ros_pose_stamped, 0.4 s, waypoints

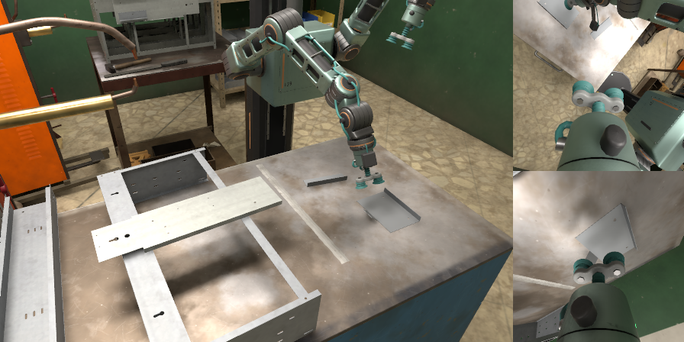R 745 -149 868, 46 7 -89, 28 94 21, 40. L 545 54 1161, -1 -37 -93, -89 -42 18, 40. Camera 1335 -775 1492, -73 35 -58, 43 90 0
right_pose: {position: {x: 0.7453, y: -0.1495, z: 0.8677}, orientation: {x: 0.162, y: 0.958, z: 0.073, w: 0.226}}
right_gripper: {position: 0.0400}
left_pose: {position: {x: 0.5446, y: 0.0541, z: 1.1612}, orientation: {x: 0.838, y: -0.514, z: 0.092, w: 0.162}}
left_gripper: {position: 0.0400}

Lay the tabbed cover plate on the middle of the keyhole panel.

right_pose: {position: {x: 0.7486, y: -0.1178, z: 0.8502}, orientation: {x: 0.167, y: 0.957, z: 0.085, w: 0.222}}
left_pose: {position: {x: 0.5446, y: 0.0535, z: 1.1612}, orientation: {x: 0.838, y: -0.514, z: 0.092, w: 0.162}}
